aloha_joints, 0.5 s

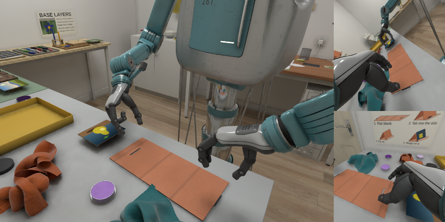R joints 4 26 -29 98 45 -38 26, 404 -84 82, -7 64 -76, 99 11 0, 37, tips 15 11 125, 15 83 126, 6 44 74. L joints 47 61 -83 97 115 -29 -72, 375 214 98, 5 -16 -99, -28 95 -17, 51, tips 15 -14 124, 21 -80 125, 4 -80 125. Torso joints 440. Base. Camera 715 365 420, -64 -61 -47, -70 71 2
[0.821, 1.057, -1.452, 1.687, 2.001, -0.502, -1.253, 0.53, 0.015, -0.014, 0.124, 0.021, -0.080, 0.125, 0.004, -0.080, 0.125, 0.077, 0.448, -0.511, 1.709, 0.794, -0.658, 0.454, 0.39, 0.015, 0.011, 0.125, 0.015, 0.083, 0.126, 0.006, 0.044, 0.074, 0.440, 0.000, 0.000, 0.000]

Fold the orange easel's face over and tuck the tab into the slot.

[0.725, 0.924, -1.392, 1.491, 2.058, -0.516, -1.401, 0.54, 0.015, -0.014, 0.124, 0.021, -0.080, 0.125, 0.004, -0.080, 0.125, 0.159, 0.339, -0.620, 1.400, 0.874, -0.473, 0.297, 0.39, 0.015, 0.011, 0.125, 0.015, 0.083, 0.125, 0.006, 0.044, 0.074, 0.440, 0.000, 0.000, 0.000]
